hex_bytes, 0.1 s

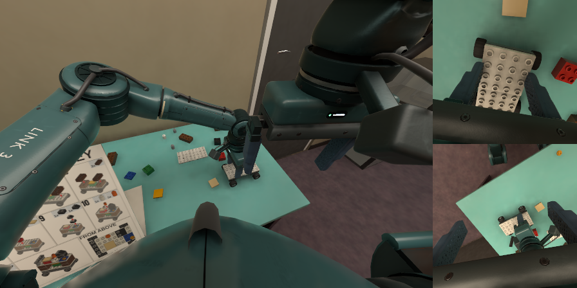R 110 183 137, 0 100 0, -100 0 -5, 110. L 66 448 314, 1 100 0, -34 0 94, 57. Base. Head -3 46. Camera 502, 0 71 70, 100 0 0

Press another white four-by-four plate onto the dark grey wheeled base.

80080080080080080000080480781583080680E929800800800800800
